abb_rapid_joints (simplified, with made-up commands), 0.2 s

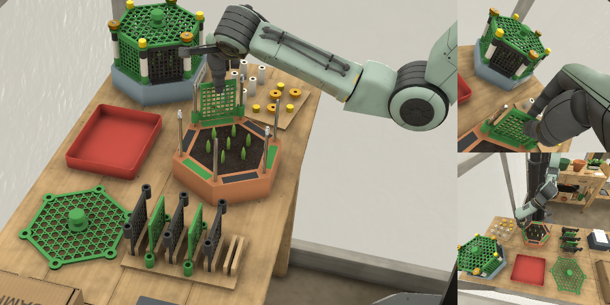R joints 44 19 88 -38 -88 61, 410 -490 173, -3 -8 -100, -35 -93 8, 0, tips 19 45 148, 22 69 150, 8 54 76, -14 52 67. Torso joints 785. Camera 939 583 1038, -35 -66 -67, -90 44 3
MoveAbsJ [44.1,18.8,88.4,-37.7,-88.1,61.0], v10, fine, tool0;
g_MoveTo 0.0;
Set_thumb [19.4,44.6,148.5];
Set_index [21.7,68.7,150.5];
Set_middle [8.1,53.8,75.8];
Set_ring [-14.2,51.8,67.0];
Set_torso [785.1];

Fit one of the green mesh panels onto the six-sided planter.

MoveAbsJ [42.6,17.9,96.5,-36.1,-91.3,53.4], v300, fine, tool0;
g_MoveTo 6.3;
Set_thumb [19.4,37.6,148.5];
Set_index [20.7,74.7,150.5];
Set_middle [8.1,53.8,77.8];
Set_ring [-14.2,49.8,73.0];
